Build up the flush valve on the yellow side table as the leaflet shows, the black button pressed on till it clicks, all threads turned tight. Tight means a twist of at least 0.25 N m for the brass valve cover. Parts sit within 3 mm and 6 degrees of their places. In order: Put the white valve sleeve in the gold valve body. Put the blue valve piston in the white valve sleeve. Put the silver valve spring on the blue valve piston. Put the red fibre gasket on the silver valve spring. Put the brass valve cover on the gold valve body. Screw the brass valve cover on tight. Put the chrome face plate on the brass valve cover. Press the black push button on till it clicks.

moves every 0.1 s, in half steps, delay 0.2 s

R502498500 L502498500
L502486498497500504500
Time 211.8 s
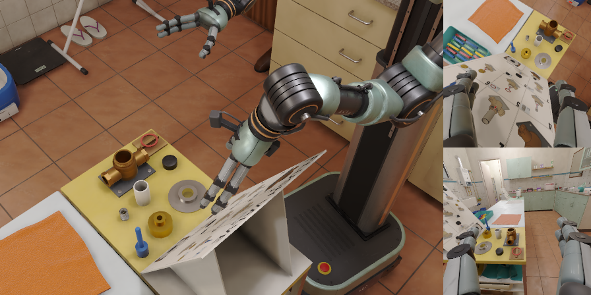C550 R477697505435507425425503566126t500425646i512574647m488574647e571653590 L502679387457590507525505597126t500575645i512426647m488426647e587662421

L501466494494498509500
L501444492493498515500
L504424491490498521500
L506412491486498524500
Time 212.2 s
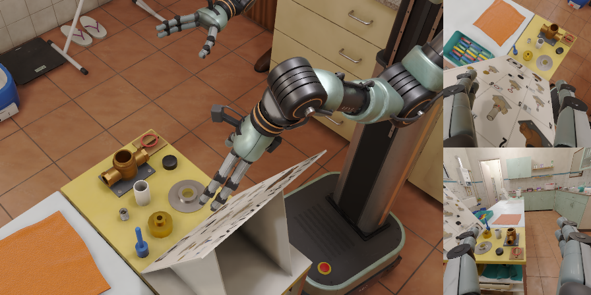C550 R477697505435507425425503566126t500425646i512574647m488574647e571653590 L501674386453588504524509597126t500575645i512426647m488426647e587662421

L509410494485496526500
L513412496487496524500
L515418497488498522500
L514428499488498520500
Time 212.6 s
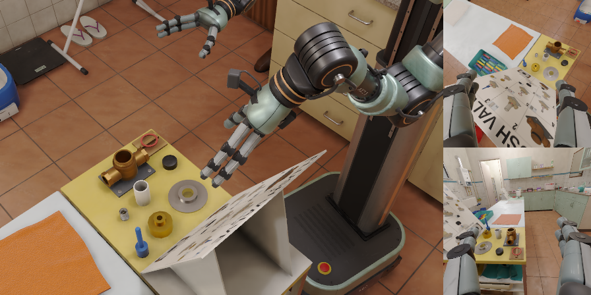C550 R477697505435507425425503566126t500425646i512574647m488574647e571653590 L502655384438578494519522596126t500575645i512426647m488426647e588662421

L514442499491498517500
L514454501494498513500
L512466500496500509500
L510480502497500506500
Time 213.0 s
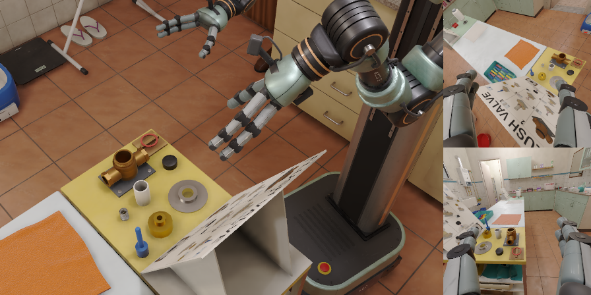C550 R477697506435507425425503566126t500425646i512574647m488574647e571653590 L504641384428568488514532594126t500575645i512426647m488426647e587662421

hold
hold
L502498500
hold
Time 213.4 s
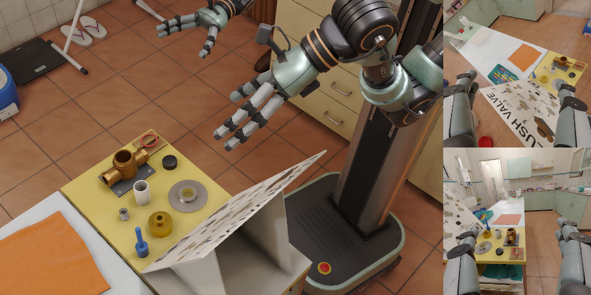C550 R477697505435507425425503566126t500425646i512574647m488574647e571653590 L505638384426566486513534593126t500575645i512426647m488426647e587662421

hold
L504496499
hold
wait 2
B503499505
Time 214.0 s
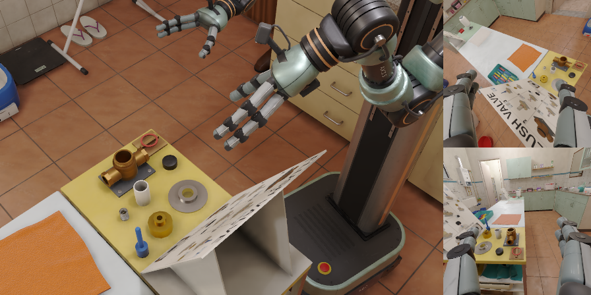C550 R477697505435507425425503566126t500425646i512574647m488574647e571653590 L505637384426566486513534593126t500575645i512426647m488426647e587662421

B509498517
B518497533
B527496549
B534495560
B537495566
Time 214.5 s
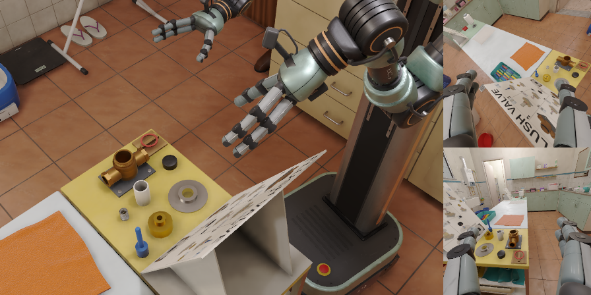C550 R474697498438507421421503562126t500425646i512574647m488574647e563653586 L509636378426565482508534594126t500575645i512426647m488426647e587662418

B538495568
B537495567
B532496559
B525496548
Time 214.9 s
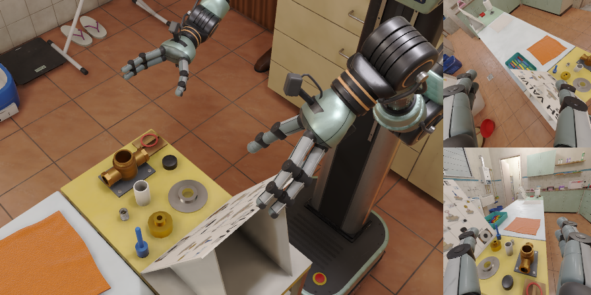C550 R461698464455507411411503546126t500425646i512574647m488574647e532653568 L517637353432566469490534594126t500575645i512426647m488426647e588662408

B518497533
B509498517
hold
L506496506
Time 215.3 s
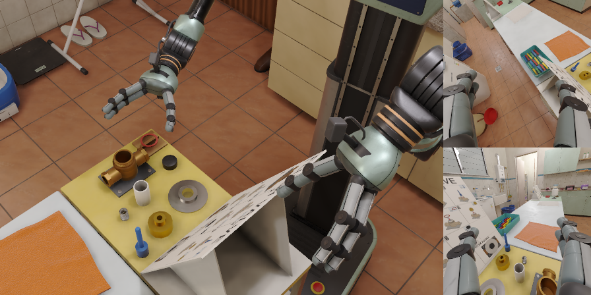C550 R457698437468507405405503532126t500425646i512574647m488574647e512652551 L529637335437566459476534591126t500575645i512426647m488426647e591662401

hold
hold
hold
hold
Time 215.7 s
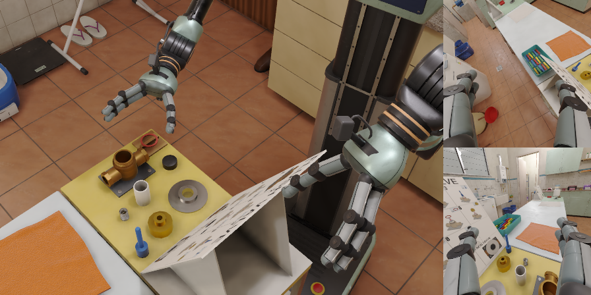C550 R457697437469507405405503531126t500425646i512574647m488574647e511652550 L530637336437566459476534591126t500575645i512426647m488426647e591662401

R503498499
hold
hold
R494506494506506499500t500501500i500499500m500499500
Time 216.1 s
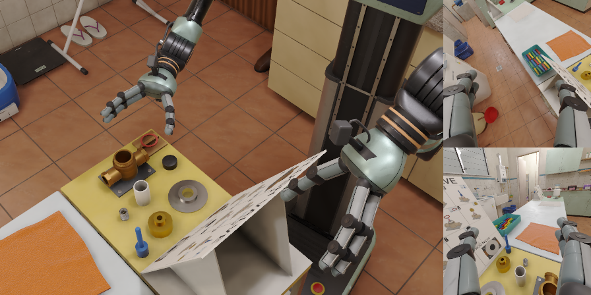C550 R456697436469507405405503531126t500425646i512574647m488574647e511653550 L530637335437566459476534591126t500575645i512426647m488426647e591662401

R482518484514512497500t500510500i500490500m500490500
R473528475520518494500t500512500i500488500m500488500
R473536473527522491500t500511500i500489500m500489500
R470542473532526487500t500508499i500490499m500490499
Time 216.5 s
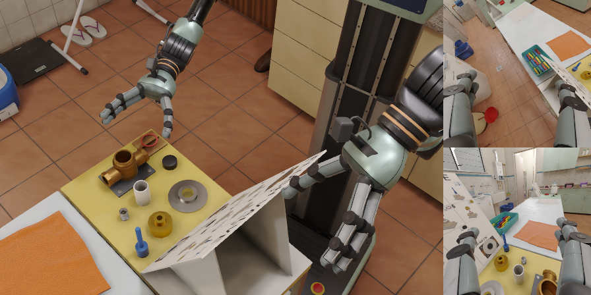C550 R455700435465512407407502536126t500428646i512571647m488571647e511654548 L530637336437566459476534591126t500575645i512426647m488426647e591662401

R473544475536526485500t500507500i500489500m500489500
R484544480538524482500t500506500i500489500m500489500
R494544484538522479500t500506500i500488500m500488500
R504542486538520475500t500507500i500489500m500489500
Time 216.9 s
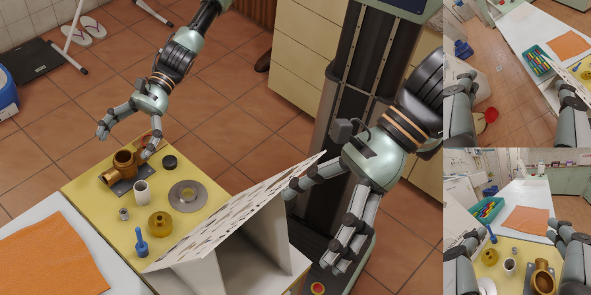C550 R447709429451535420415500552098t500441646i512556647m488556647e515661540 L530637335437566459476534591126t500575645i512426647m488426647e591662401

R512542489538516475500t500507500i500489500m500489500
R523540491535514472500t500508500i500488500m500488500
R529538495531510475500t500509500i500488500m500488500
R531540496527506477500t500509500i500495500m500495500
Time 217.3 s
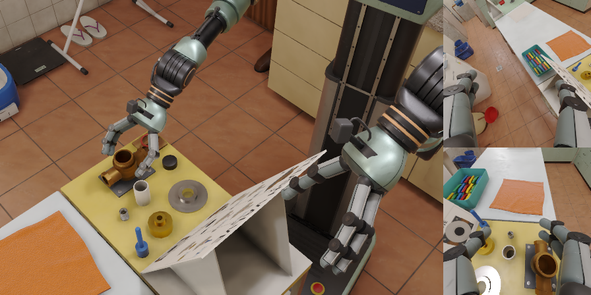C550 R447720426450563441423498564078t500448646i512543647m488543647e519668527 L530637335437566459476534591126t500575645i512426647m488426647e591662401

R528542497519504482500t500509500i500495500m500495500
R521536497512502489500t500510500
R512528500506502494500t500503499i500496499m500496499
R506516502t500514497i500487497m500487497
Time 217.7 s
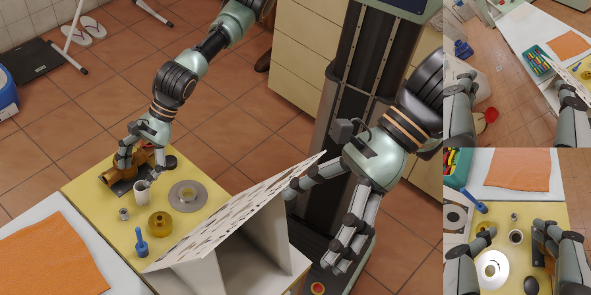C550 R453729425459581458426498568058t500458646i512534647m488534647e522672515 L530637335437566459476534591126t500575645i512426647m488426647e591662401

Rt500502500i500499500m500499500
Rt500514498i500492499m500492499
Rt500499501i500506501m500506501
hold
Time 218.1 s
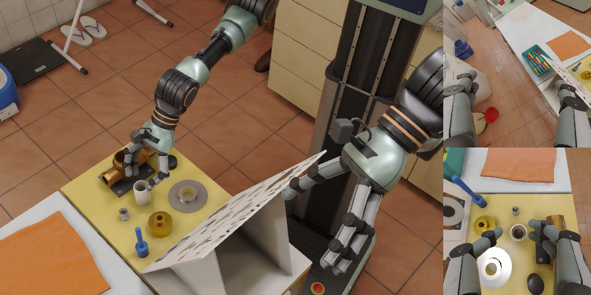C550 R455734425461583460427498568039t500469644i512525645m488525645e523672513 L530637335437566459476534591126t500575645i512426647m488426647e591662401

Rt500495501i500506501m500506501
hold
R503496502
hold
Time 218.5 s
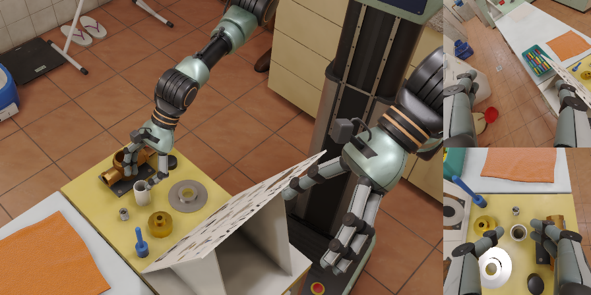C550 R455733425461583460427498568044t500469645i512530646m488530646e523672513 L530637335437566459476534591126t500575645i512426647m488426647e591662401

hold
hold
R502500501502500497500
R499504502508498491500
R499506502513498487500
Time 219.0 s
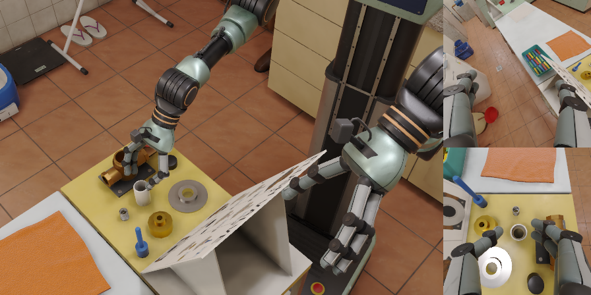C550 R455733425461583460427498568046t500468645i512531647m488531647e523672513 L530637335437566459476534591126t500575645i512426647m488426647e591662401

R500506500514500485500
R500506500513500487500
R501508503516500487500
R502508501516500487500
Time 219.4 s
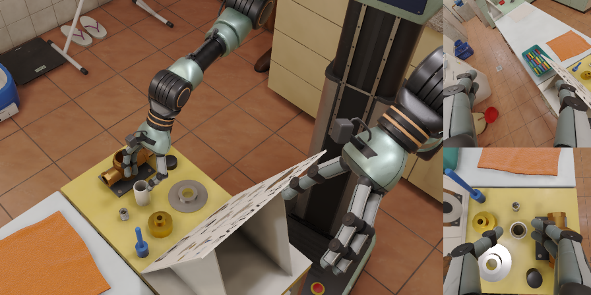C550 R455735425468589467426499568046t500468645i512531647m488531647e519673510 L530637335437566459476534591126t500575645i512426647m488426647e591662401

R500506500513500487500
R500506500514500485500
R498506499514500485500
R499508497513500487500
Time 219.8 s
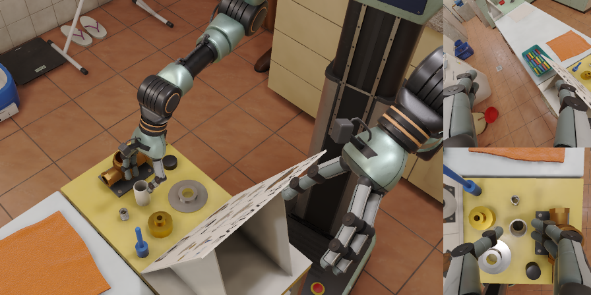C550 R455737425477594476426499567046t500468645i512531647m488531647e514673504 L530637335437566459476534591126t500575645i512426647m488426647e591662401

R501508498514500485500
R501506498514500485500
R498506499514500485500
R500508500515500488500
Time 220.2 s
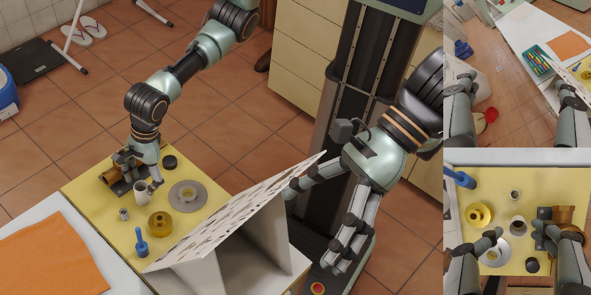C550 R455739425488598487426500567046t500468645i512531647m488531647e509672497 L530637335437566459476534591126t500575645i512426647m488426647e591662401

R498508499515500488500
R501506498511500490500
R500500500506500494500
R502498504501500498500
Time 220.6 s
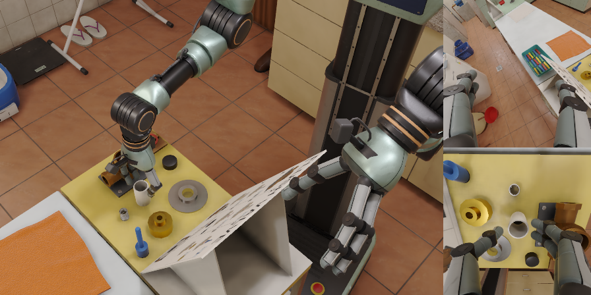C550 R454741425497600498426500567046t500468645i512531647m488531647e505671489 L530637335437566459476534591126t500575645i512426647m488426647e591662401

hold
hold
hold
R500502500t500504500i500496500m500496500
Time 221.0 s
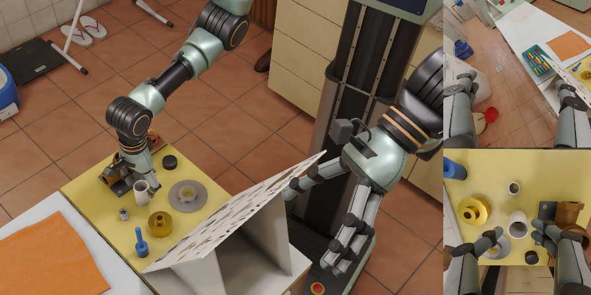C550 R455742425500600500426500567046t500468645i512531647m488531647e503670487 L530637335437566459476534591126t500575645i512426647m488426647e591662401

R499504497i500495500m500495500
Rt500505500i500495500m500495500
Rt500505500i500495500m500495500
R502498504t500504500i500495500m500495500
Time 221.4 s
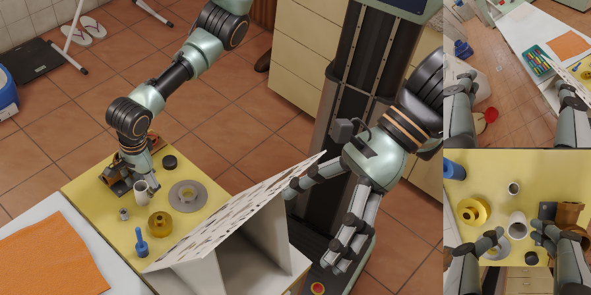C550 R454742425500600500426500567041t500471645i512529647m488529647e503670487 L530637335437566459476534591126t500575645i512426647m488426647e591662401

Rt500504500i500495500m500495500
Rt500504500i500495500m500495500
R502496501t500502500i500499500m500498500
R502484501t500507498i500495498m500495498
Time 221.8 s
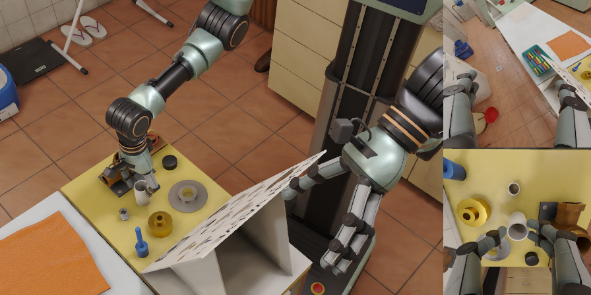C550 R454743425500600500426500567032t500475645i512524647m488524647e503670487 L530637335437566459476534591126t500575645i512426647m488426647e591662401

R502470501t500512496i500492497m500492497
R499454504t500514496i500490497m500490497
R497440508t500514495m500490497
R492428516t500513496
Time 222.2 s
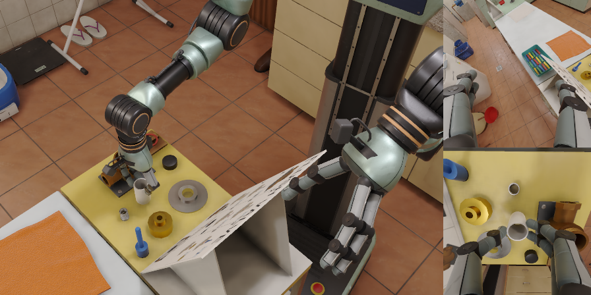C550 R454740425500600500426500567029t500476645i512522646m488522646e503670488 L530637335437566459476534591126t500575645i512426647m488426647e591662401

R483424530500502500500i500490497
R471438548
R460458565
R460482569
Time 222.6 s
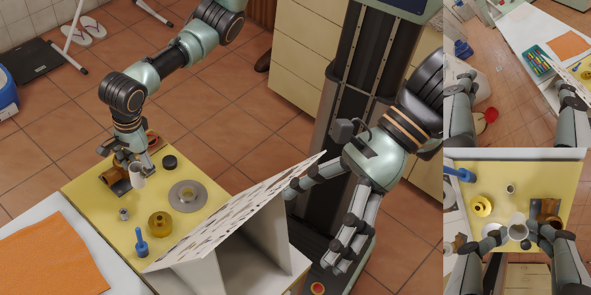C550 R452725428499600499427500568028t500477645i512522646m488522646e500670493 L530637335437566459476534591126t500575645i512426647m488426647e591662401

R465498561501502498500
R478506541
R485508526
R494506513
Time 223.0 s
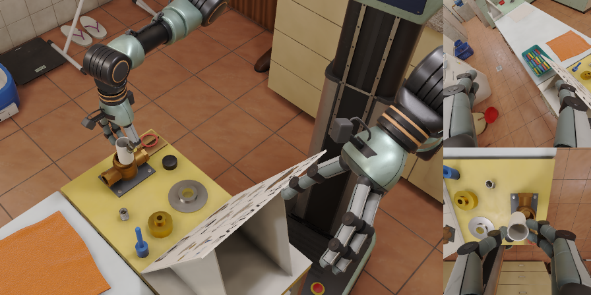C550 R444721442500600500427500568028t500477645i512522646m488522646e491666506 L530637336437566459476534591126t500575645i512426647m488426647e591662401

hold
hold
hold
hold
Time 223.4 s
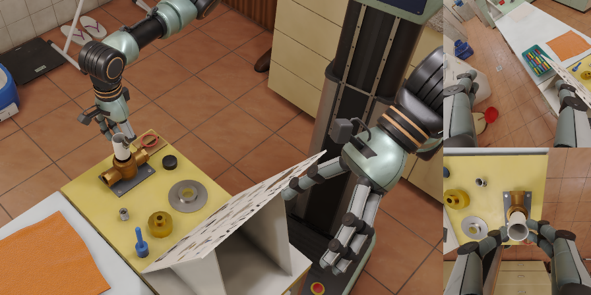C550 R441722445500600500427500569028t500477645i512522646m488522646e489664509 L530637335437566459476534591126t500575645i512426647m488426647e591662401

hold
hold
R504498501
hold
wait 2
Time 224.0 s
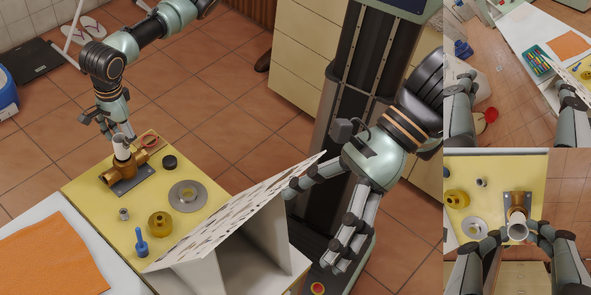C550 R442722445500600500427500569028t500477645i512522646m488522646e489664509 L530637335437566459476534591126t500575645i512426647m488426647e591662401

hold
R503502499
R503506499
R502508501
R502508501
R502508501
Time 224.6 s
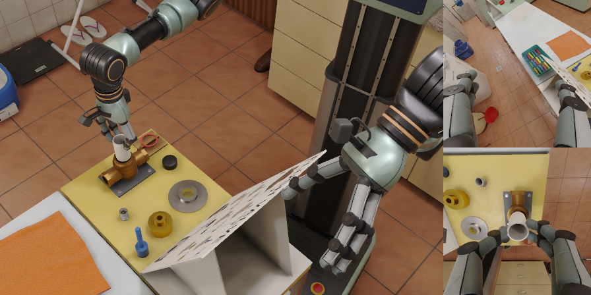C550 R442723445500600500427500569028t500477645i512522646m488522646e490665509 L530637335437566459476534591126t500575645i512426647m488426647e591662401

R502508501
R502508501
R502510501
R503510499
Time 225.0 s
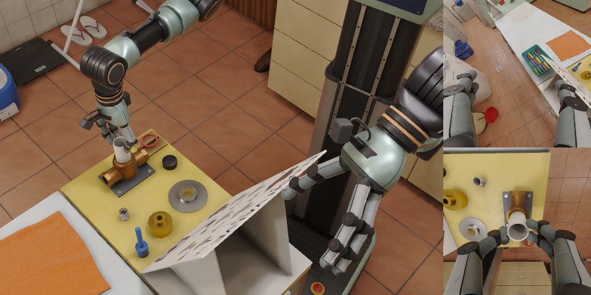C550 R442726445500600500427500569028t500477645i512522646m488522646e490665508 L530637335437566459476534591126t500575645i512426647m488426647e591662401

R504508501
R503508502
R503510502
R502510501
